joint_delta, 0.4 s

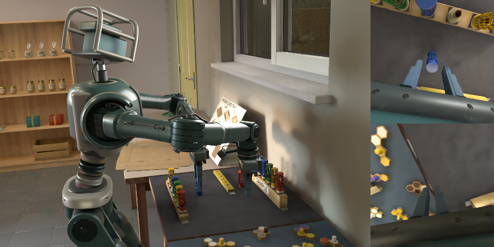R joints 91 52 -102 97 -90 79 -127, 478 -268 124, -1 1 -100, 16 99 0, 12. L joints 78 23 -97 109 75 -83 88, 369 37 76, 0 0 -100, -1 100 0, 41. Torso joints 415. Base. Camera 92 -1508 670, 15 96 -23, 99 -16 -5

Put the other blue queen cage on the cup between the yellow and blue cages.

L485497492486488512493500 B500500500
